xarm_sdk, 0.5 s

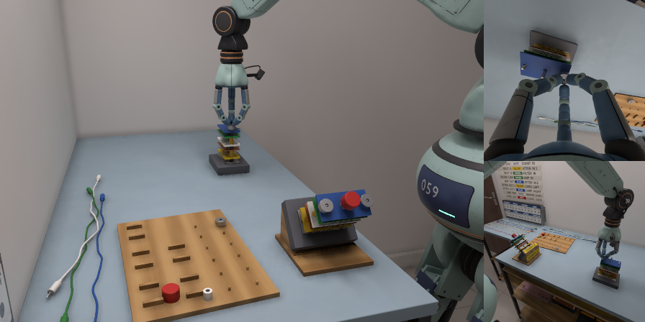R 425 -430 151, 1 0 -100, 25 97 0, 9, tips 0 -12 147, 11 6 147, -11 6 147. Base. Camera 708 654 405, -26 -91 -32, -96 28 0
arm.set_servo_cartesian([424.9, -430.1, 151.2, 179.8, 0.3, 165.3])
arm.set_gripper_position(52)
arm.move_thumb(0.0, -12.3, 146.7)
arm.move_index(10.6, 5.9, 146.7)
arm.move_middle(-11.0, 6.3, 146.7)
base.move(0.0, 0.0, 0.0)

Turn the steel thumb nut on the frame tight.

arm.set_servo_cartesian([424.9, -430.1, 148.5, 180.1, 0.2, 211.6])
arm.move_thumb(0.0, -12.3, 147.0)
arm.move_index(10.7, 5.9, 147.4)
arm.move_middle(-11.0, 6.1, 146.8)
base.move(0.1, 0.0, 0.0)
